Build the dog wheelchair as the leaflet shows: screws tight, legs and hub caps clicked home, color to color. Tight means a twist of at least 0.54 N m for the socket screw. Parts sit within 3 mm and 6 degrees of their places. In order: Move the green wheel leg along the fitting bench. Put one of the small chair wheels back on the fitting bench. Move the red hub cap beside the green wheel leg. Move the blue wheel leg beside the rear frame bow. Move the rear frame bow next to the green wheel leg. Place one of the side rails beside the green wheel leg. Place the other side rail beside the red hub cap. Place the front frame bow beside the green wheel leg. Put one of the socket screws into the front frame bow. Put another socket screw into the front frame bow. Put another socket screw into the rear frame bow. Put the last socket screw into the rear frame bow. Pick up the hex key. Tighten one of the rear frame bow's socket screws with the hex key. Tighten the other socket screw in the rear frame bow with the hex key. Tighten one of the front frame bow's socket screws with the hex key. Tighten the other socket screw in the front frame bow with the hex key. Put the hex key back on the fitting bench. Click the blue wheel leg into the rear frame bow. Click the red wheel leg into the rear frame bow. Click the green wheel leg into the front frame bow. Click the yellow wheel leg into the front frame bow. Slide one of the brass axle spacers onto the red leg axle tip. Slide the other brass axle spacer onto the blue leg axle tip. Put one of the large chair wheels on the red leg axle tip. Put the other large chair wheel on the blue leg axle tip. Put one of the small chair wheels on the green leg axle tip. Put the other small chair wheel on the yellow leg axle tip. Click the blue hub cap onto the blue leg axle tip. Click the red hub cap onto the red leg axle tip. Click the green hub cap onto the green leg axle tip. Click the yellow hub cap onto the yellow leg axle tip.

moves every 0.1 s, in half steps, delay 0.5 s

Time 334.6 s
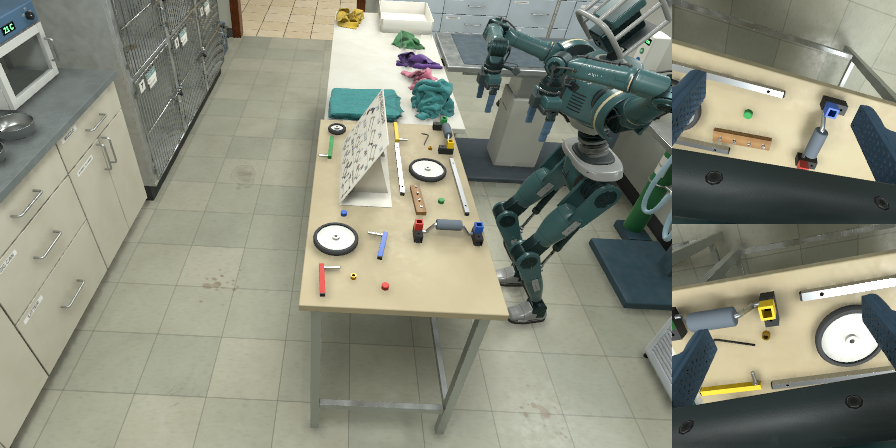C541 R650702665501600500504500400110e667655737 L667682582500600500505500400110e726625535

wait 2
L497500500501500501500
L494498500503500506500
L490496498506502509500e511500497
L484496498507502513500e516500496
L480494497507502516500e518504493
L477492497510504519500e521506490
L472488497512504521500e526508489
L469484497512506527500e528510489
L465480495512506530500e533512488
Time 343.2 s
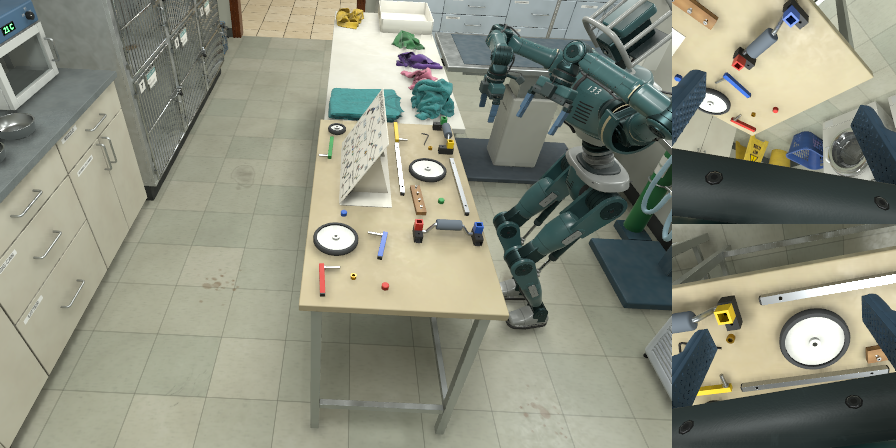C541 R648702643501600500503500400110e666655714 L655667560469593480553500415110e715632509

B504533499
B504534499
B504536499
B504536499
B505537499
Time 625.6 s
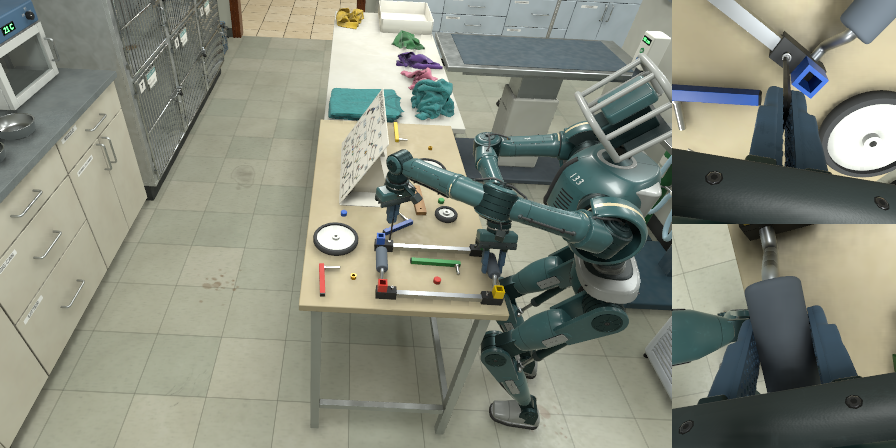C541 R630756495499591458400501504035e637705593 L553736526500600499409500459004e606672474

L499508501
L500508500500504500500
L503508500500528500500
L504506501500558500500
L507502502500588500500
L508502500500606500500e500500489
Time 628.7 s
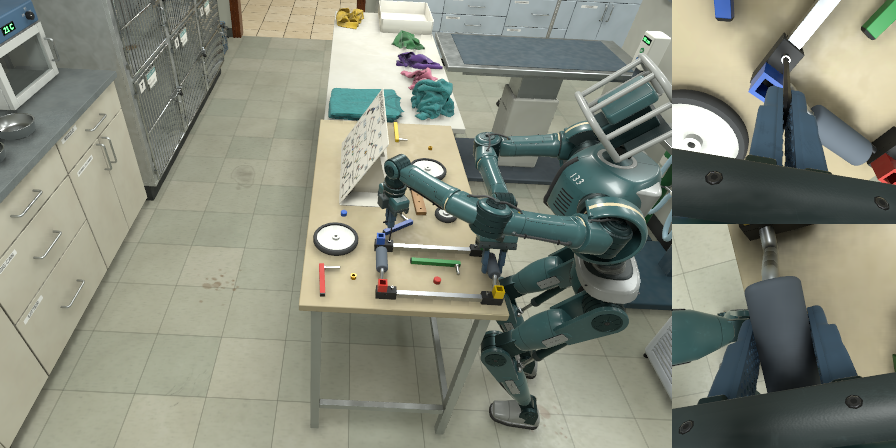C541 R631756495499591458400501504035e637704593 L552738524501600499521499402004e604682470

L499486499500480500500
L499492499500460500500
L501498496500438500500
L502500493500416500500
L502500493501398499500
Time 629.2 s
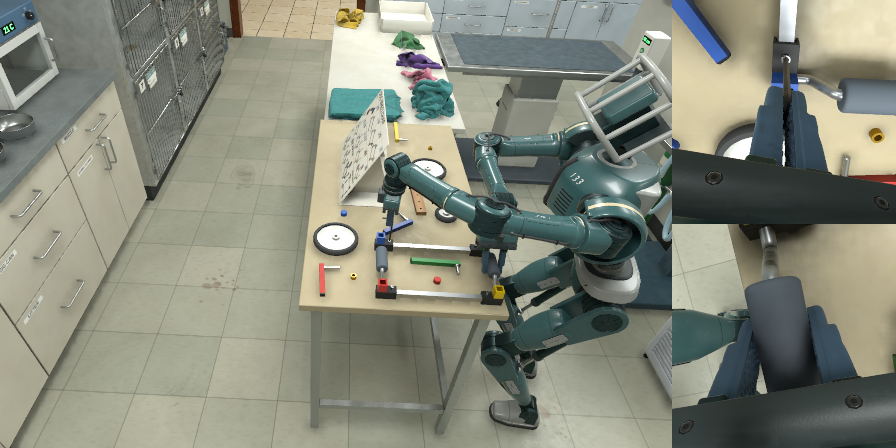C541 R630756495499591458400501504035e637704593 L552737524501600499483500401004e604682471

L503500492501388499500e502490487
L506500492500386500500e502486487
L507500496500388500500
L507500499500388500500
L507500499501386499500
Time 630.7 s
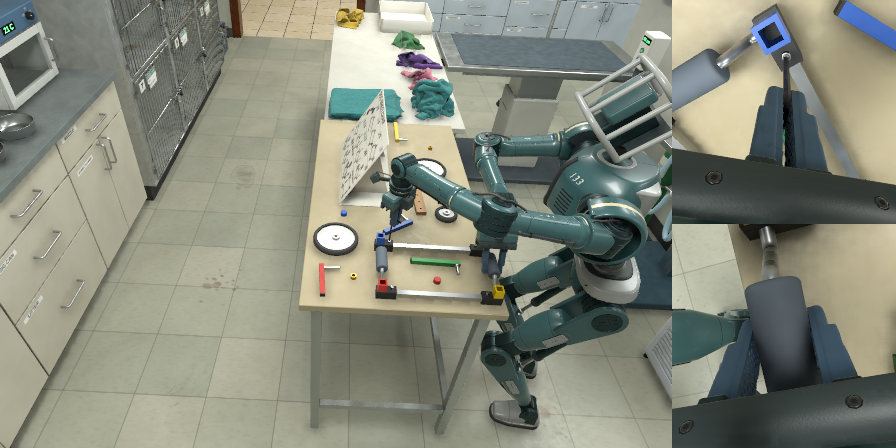C541 R630756495499591458400501504035e637705593 L555736523499600500552501585004e605676466

L497498508500386500500
L494500506500388500500
L493500504501386499500
L493500501501386499500e503490517
L493500501500388500500
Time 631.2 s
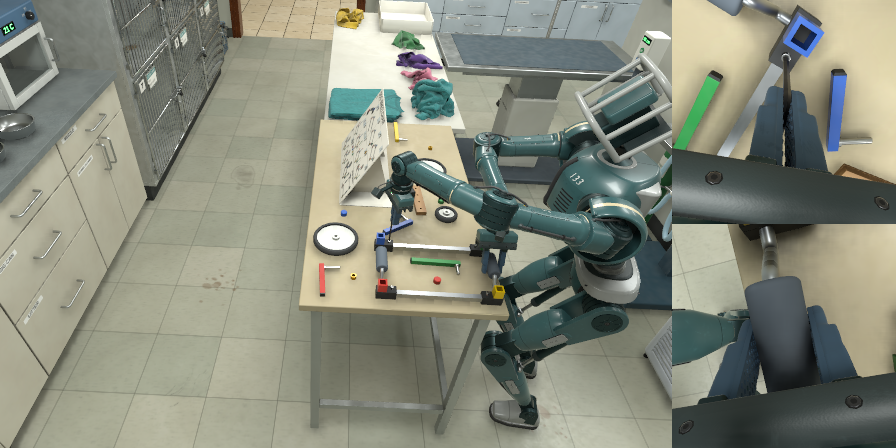C541 R630756495499591458400501504035e637705593 L555736525499600499442500582004e605674469

L493500501500396500500
L494502500500412500500
L496502499500446500500
L499502499500482500500
L500500500
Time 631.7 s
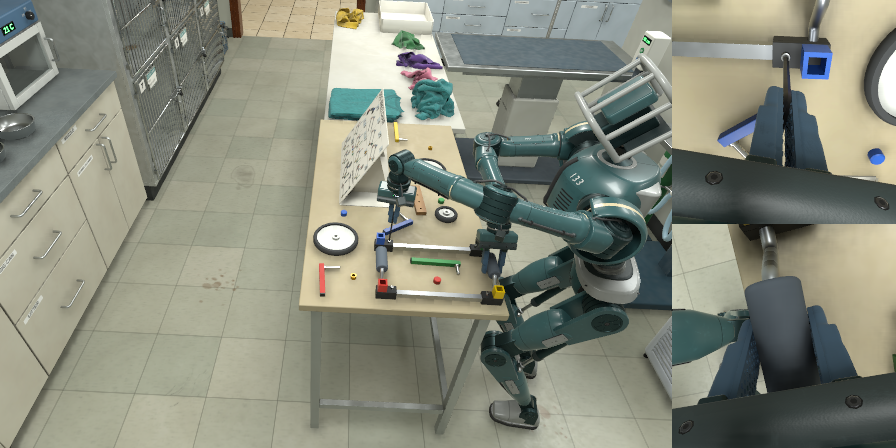C541 R630756495499591458400501504035e636705593 L553736526500600499400499491004e606672474

hold
hold
hold
hold
L500500503
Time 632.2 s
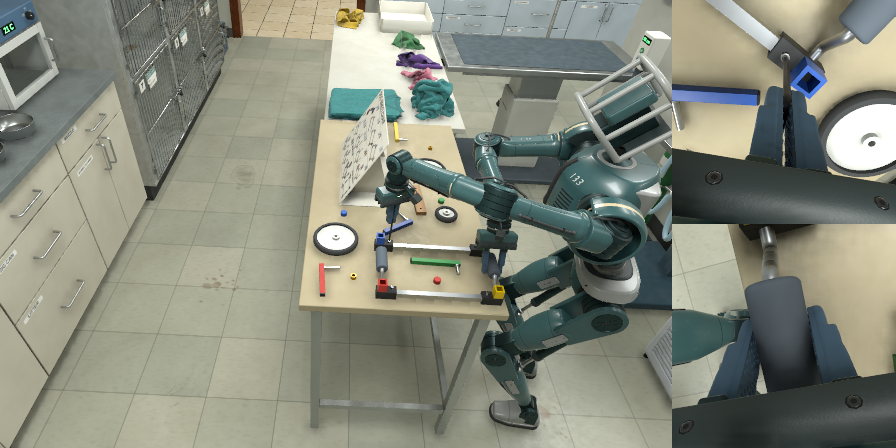C541 R630756495499591458400501504035e636705593 L553736526500600499409499460004e606671475

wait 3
L499502499
L499504499500498500500
L500506500
L500508500500504500500
L503508500500528500500
L503506503500554500500
L506502503500582500500
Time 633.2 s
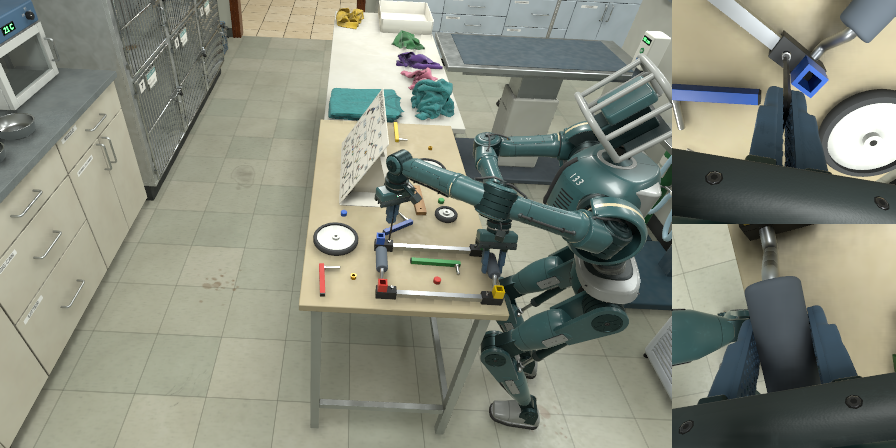C541 R630756495499591458400501504035e636705593 L553737526500600499409499460004e606672475

L507502502500600500500
L507502499501606499500
L506502497501608499500
L507502496503608500500
L506502494501610501500
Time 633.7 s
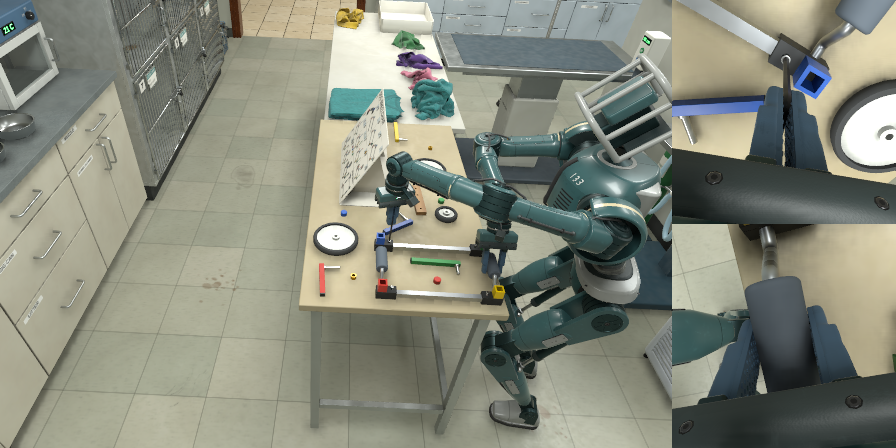C541 R630756495499591458400501504035e636705593 L553738526500600498401500486004e606673474

L503502494500610500500e499502487
L503502494500608500500
L502502493500608500500
L499502493500608500500
L497502494500608500500
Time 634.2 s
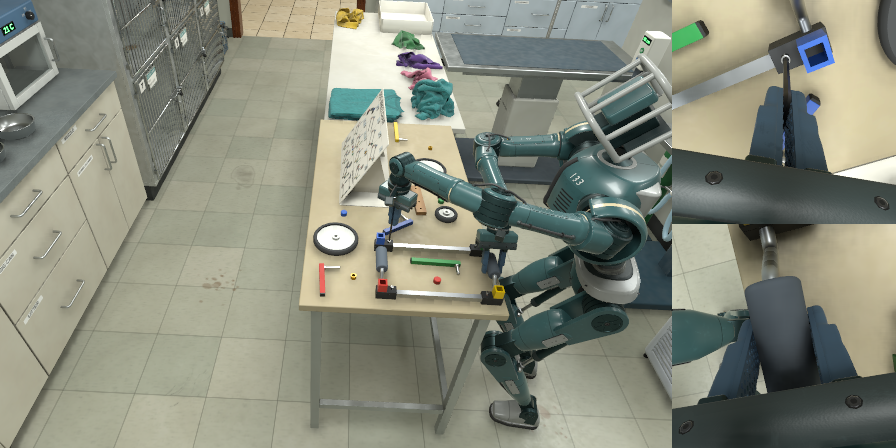C541 R630756495499591458400501504035e637705593 L555738525499600499443500582004e605675470

L496502493500610500500
L494502494500610500500
L493502496500610500500
L492502497500610500500
L492502497501610499500
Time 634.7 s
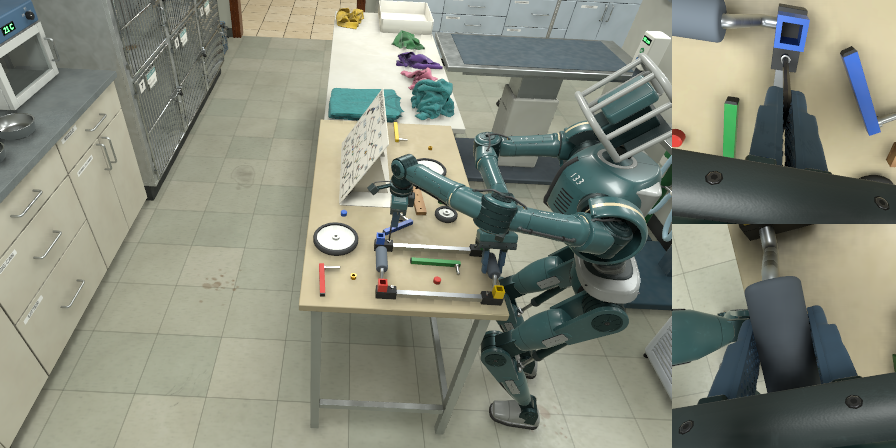C541 R630756495499591458400501504035e637704593 L555738524499600499539501592004e605676467

L492502500500608500500e500504506
L493502501501608501500
L493502504501608501500
L493502504500610500500
L494502506500610500500
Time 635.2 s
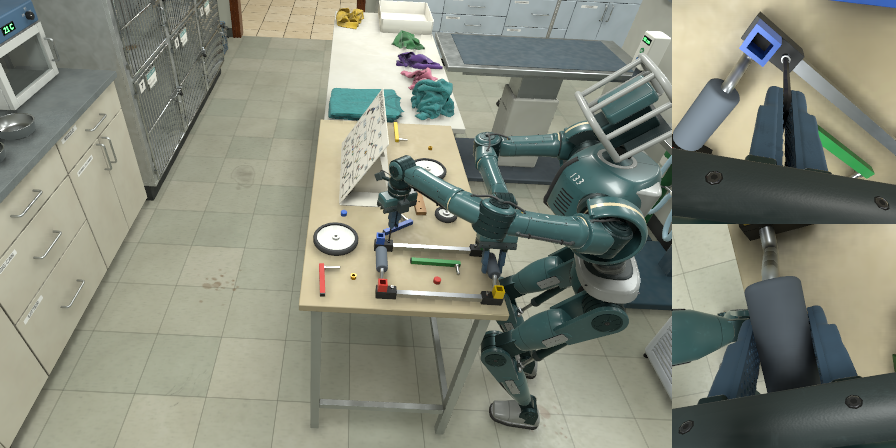C541 R630756495499591458400501504035e637704593 L554738522500600500597500524004e604680467

L496502507500608500500
L497502508500600500500
L498500507500586500500
L499496504500548500500
L500492500500510500500
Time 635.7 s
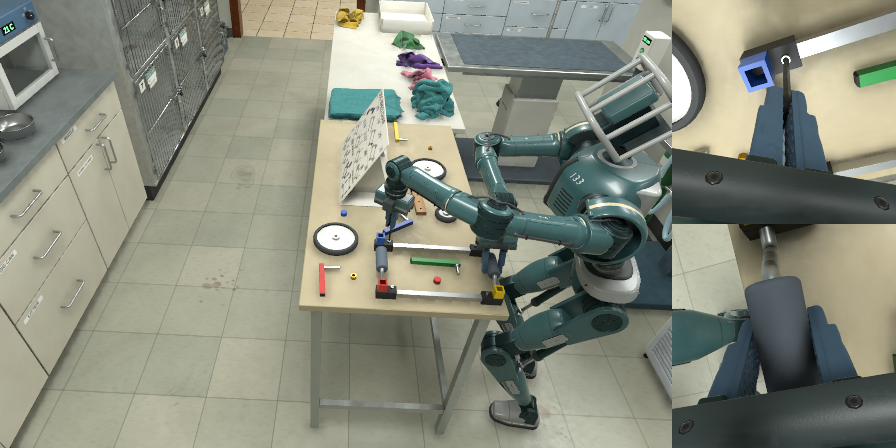C541 R630756495499591458400501504035e637704593 L552738523501600500572499430004e604681469

L500488500500490500500
L501488499500480500500
L501492499500462500500
L501498496500442500500
L503500494500422500500e503490489
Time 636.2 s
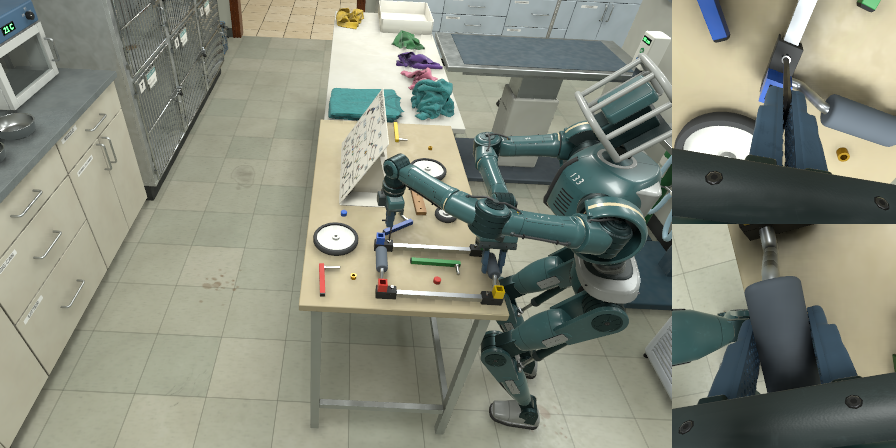C541 R630756495499591458400501504035e637704593 L551738524501600499510499401004e604682471

L503500494500404500500
L503498494500398500500
L506500494500396500500
L507500496500394500500
L507500499500394500500
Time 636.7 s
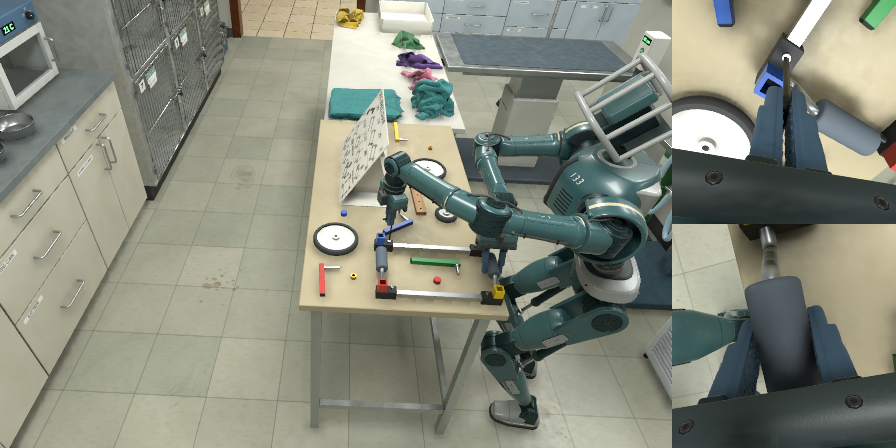C541 R630756495499591458400501504035e637704593 L552736523501600500552499415004e604680470

L506500500500396500500
L507500502500398500500e503486497
L507502502500404500500
L506502503500418500500
L504504501500450500500
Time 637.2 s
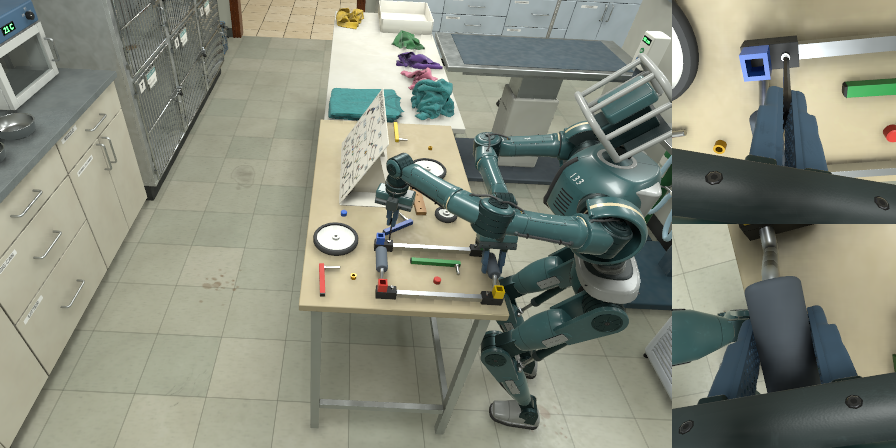C541 R630756495499591458400501504035e637705593 L553736522500600500599500485004e604679467

hold
hold
hold
hold
L500502500
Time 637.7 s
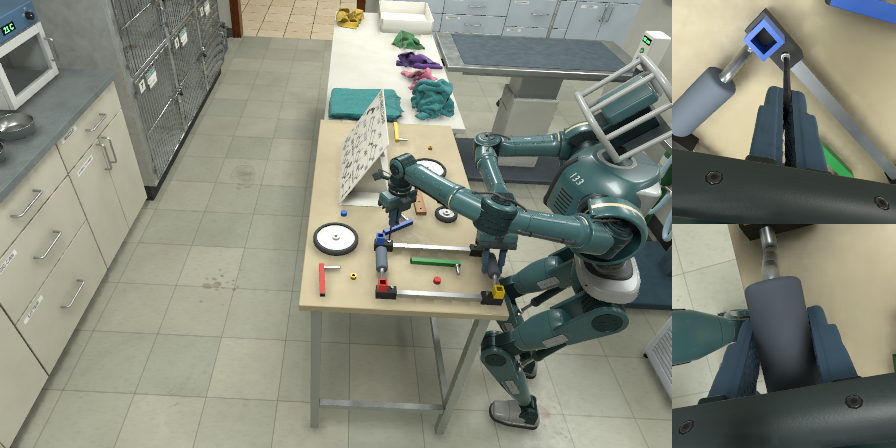C541 R630756495499591458400501504035e637705593 L555737523500600500576500564004e605677467

L500506500
L500508500
L499508499500510500500
L499506499500520500500
L500502500501516499500
hold
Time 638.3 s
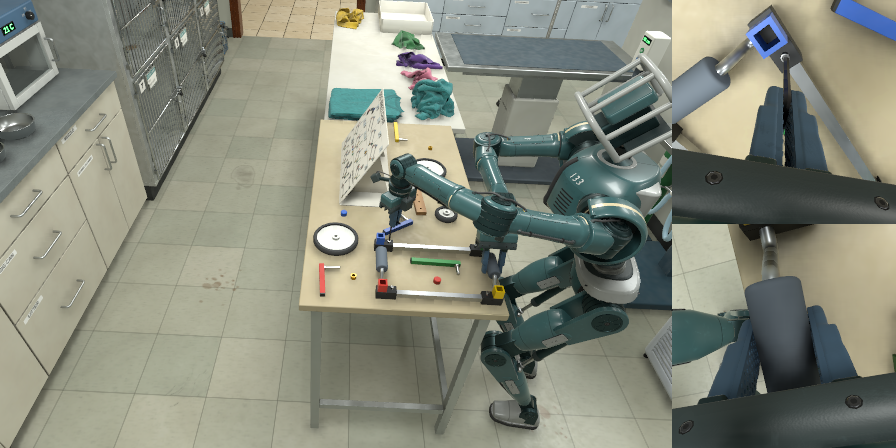C541 R630756495499591458400501504035e637705593 L555737523499600500575501566004e605677467

L500500500500502500500
hold
hold
L501502501
L501504501
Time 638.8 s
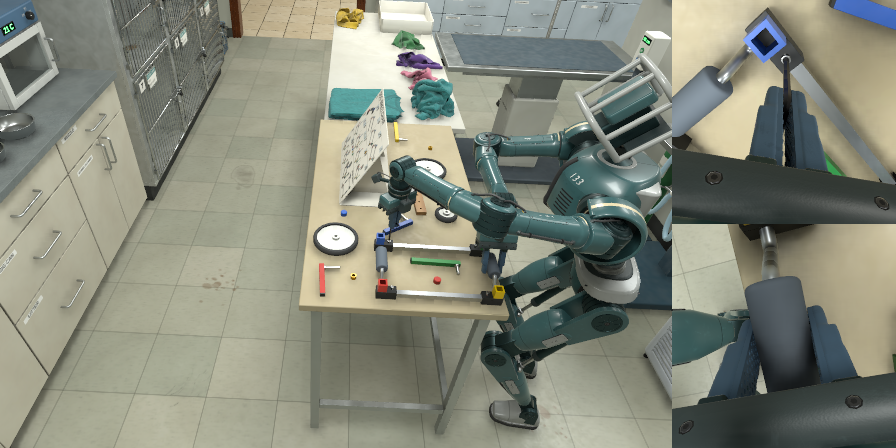C541 R630756495499591458400501504035e637705593 L555738522500600500581500559004e604678466

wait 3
L500504500500510500500
L500504500500520500500
L497504500501528499500
L497504500501534499500
L497504500500538500500
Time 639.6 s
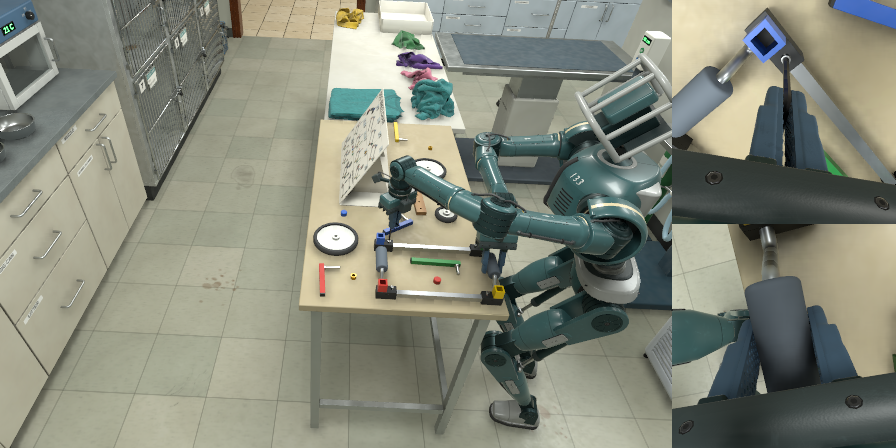C541 R630756495499591458400501504035e637705593 L555738523499600500581501558004e604678466

L497504500500540500500
L497504500500538500500
L497504500500538500500
L497504500500540500500
L497504500500540500500
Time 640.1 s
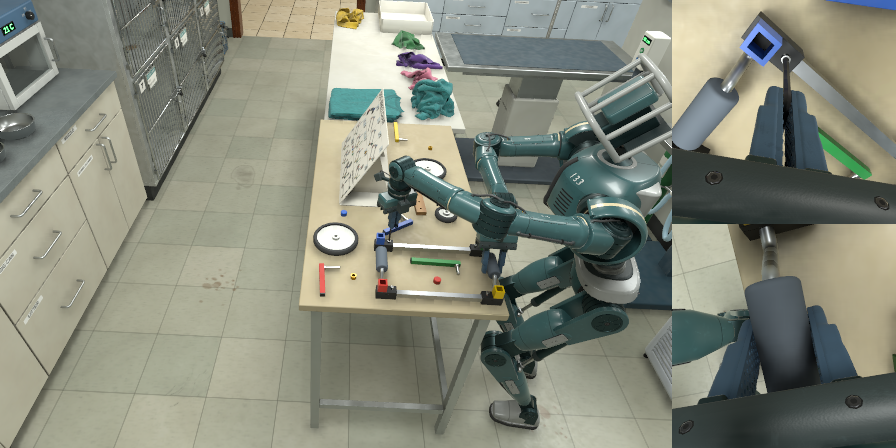C541 R630756495499591458400501504035e637705593 L554738522500600500594500535004e604678466

L497504500500538500500
L499504501500538500500
L499504501500538500500
L497504503500538500500
L497504503501540499500
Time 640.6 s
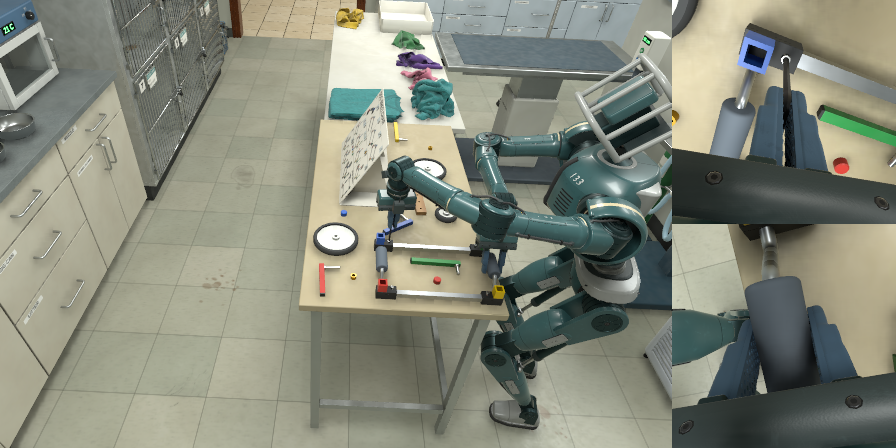C541 R630756495499591458400501504035e637705593 L553738522500600500600500503004e604680467

L500500500500496500500
hold
hold
hold
hold
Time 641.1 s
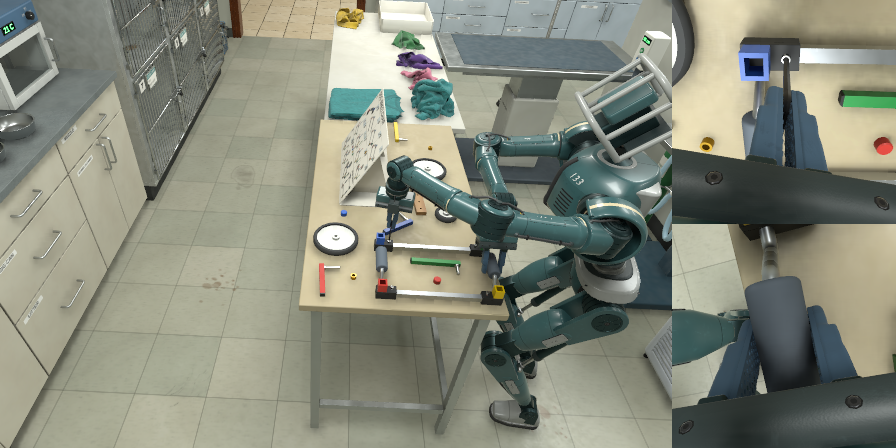C541 R630756495499591458400501504035e637705593 L553738522500600500594500466004e604681468

L499502499500510500500
L497502500500520500500
L497502500500522500500
L499502501499522501500
L499502501499524501500
L499502501500526500500
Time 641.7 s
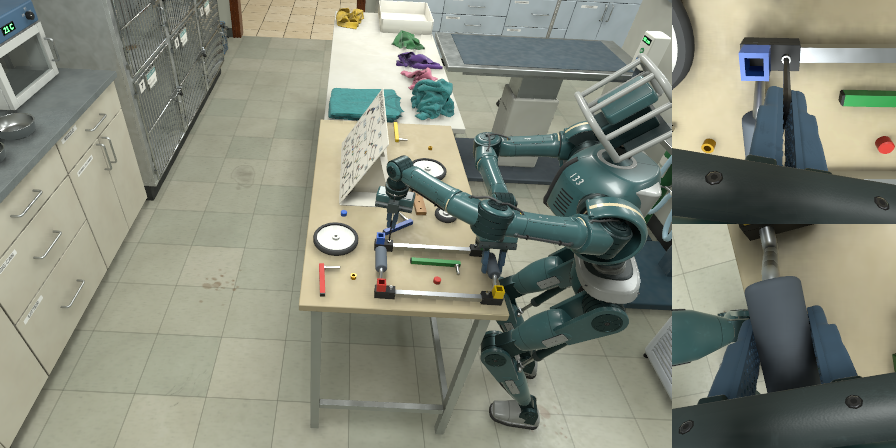C541 R630756495499591458400501504035e637705593 L553738522500600500597500474004e604680467

L499502501500526500500
L499502501500524500500
L500502500500518500500
hold
hold
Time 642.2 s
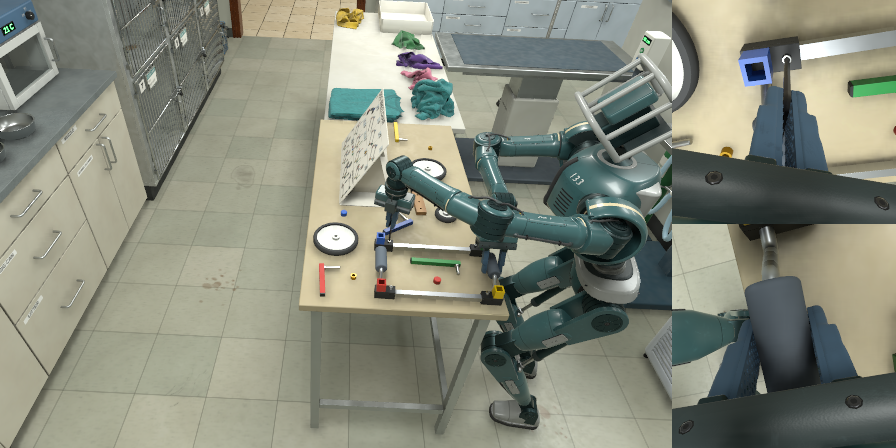C541 R630756495499591458400501504035e637705593 L552738522500600500589500454005e604681468

L500502500499498499500
L500502500499490499500
L503502500500480500500
L503502500500474500500
L501502499500474500500
